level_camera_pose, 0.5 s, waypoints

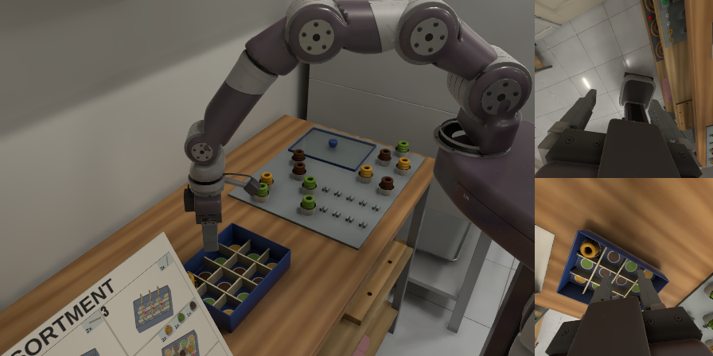R -115 628 707, -2 100 0, -11 0 99, 46. L 202 460 177, 0 100 0, -40 0 91, 94. Base. Camera 727, 0 56 83, 100 0 0
R471657427498600500489500599046 L551615294500600500460500591094 B500500500

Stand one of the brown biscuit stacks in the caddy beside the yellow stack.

R495657468500600500508500600046
